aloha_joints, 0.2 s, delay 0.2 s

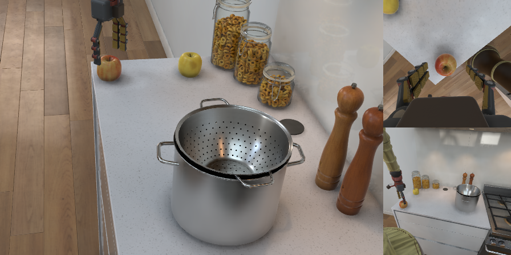R joints -74 43 23 82 0 32 69, 204 614 87, 0 0 -100, 10 -99 0, 104. Torso joints 465. Camera 1129 -479 833, -40 71 -58, 84 53 7
[-1.295, 0.745, 0.400, 1.431, -0.004, 0.554, 1.198, 0.79, 0.465]

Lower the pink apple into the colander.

[-1.302, 0.821, 0.415, 1.383, -0.004, 0.511, 1.204, 0.74, 0.465]
